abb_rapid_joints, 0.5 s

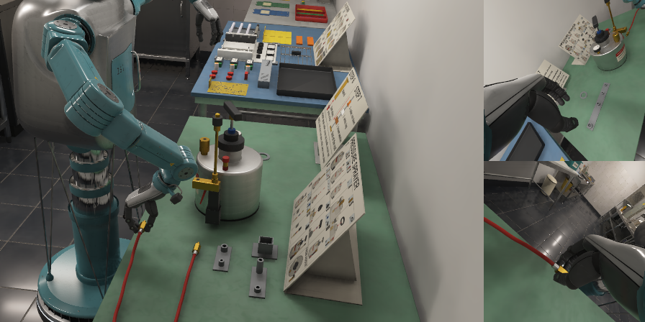R joints 83 60 -122 99 99 -78 -146, 282 -374 64, 1 0 -100, -100 -4 -1, 12, tips 15 32 124, 24 59 125, 6 59 124. L joints 121 102 -92 138 98 -72 8, 335 337 384, 0 0 -100, -87 50 0, 39, tips 15 -20 124, 23 -74 126, 6 -74 125. Torso joints 322. Base. Camera 598 -1424 868, -5 88 -48, 99 10 6
T_ROB_R: MoveAbsJ [83.4,59.7,-121.6,99.3,98.6,-78.3,-146.3], vmax, fine, tool0;
T_ROB_R: g_MoveTo 11.9;
T_ROB_R: Set_thumb [15.3,32.4,124.1];
T_ROB_R: Set_index [23.6,59.3,124.8];
T_ROB_R: Set_middle [5.9,59.2,124.2];
T_ROB_L: MoveAbsJ [121.4,102.2,-92.3,137.9,98.3,-71.8,8.0], vmax, fine, tool0;
T_ROB_L: g_MoveTo 39.2;
T_ROB_L: Set_thumb [15.4,-20.0,124.4];
T_ROB_L: Set_index [23.3,-74.0,125.5];
T_ROB_L: Set_middle [6.4,-74.3,125.3];
Set_torso [322.0];
Set_base [0.0,0.0,0.0];

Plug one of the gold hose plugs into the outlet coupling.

T_ROB_R: MoveAbsJ [86.8,62.7,-120.4,103.8,99.1,-82.4,-144.7], vmax, fine, tool0;
T_ROB_R: g_MoveTo 0.0;
T_ROB_R: Set_thumb [18.2,58.3,114.0];
T_ROB_R: Set_index [21.1,47.6,120.7];
T_ROB_R: Set_middle [5.4,48.5,119.4];
T_ROB_L: g_MoveTo 39.6;
T_ROB_L: Set_thumb [15.3,-20.1,124.4];
T_ROB_L: Set_index [23.3,-74.1,125.5];
T_ROB_L: Set_middle [6.4,-74.4,125.3];
Set_base [0.2,-0.1,0.0];
